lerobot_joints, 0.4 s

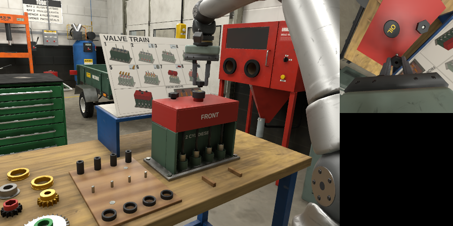R joints 34 34 24 69 -14 80 -145, 600 -201 250, 0 -1 -100, 72 69 -1, 29. Torso joints 461. Base. Camera -55 367 366, 80 -54 -26, -55 -83 4
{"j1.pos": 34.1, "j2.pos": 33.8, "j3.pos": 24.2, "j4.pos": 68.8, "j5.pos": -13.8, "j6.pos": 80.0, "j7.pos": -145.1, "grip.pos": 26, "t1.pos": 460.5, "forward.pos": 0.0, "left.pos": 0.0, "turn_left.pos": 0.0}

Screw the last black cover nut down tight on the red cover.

{"j1.pos": 34.1, "j2.pos": 34.0, "j3.pos": 24.4, "j4.pos": 69.5, "j5.pos": -13.8, "j6.pos": 79.1, "j7.pos": -145.4, "grip.pos": 0, "t1.pos": 460.5, "forward.pos": 0.0, "left.pos": -0.1, "turn_left.pos": 0.0}
